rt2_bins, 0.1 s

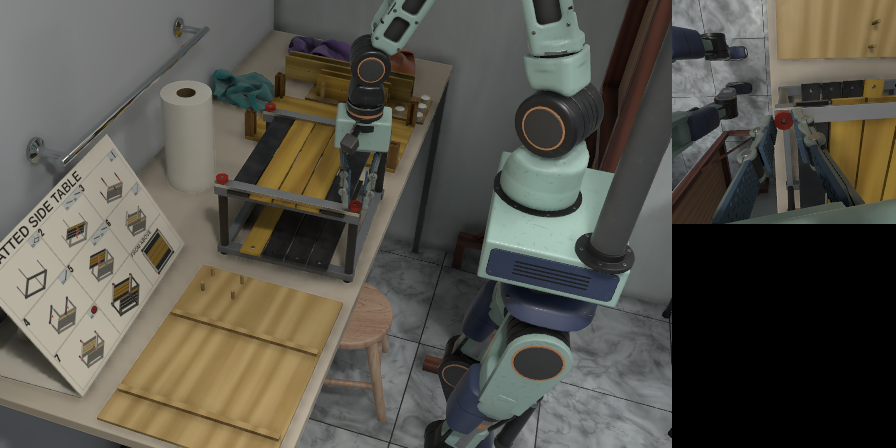R 344 -6 212, 0 0 -100, 98 21 0, 23. Camera 135 1094 1049, 17 -76 -63, -96 -27 7

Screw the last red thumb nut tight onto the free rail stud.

0 128 128 128 129 128 87 221
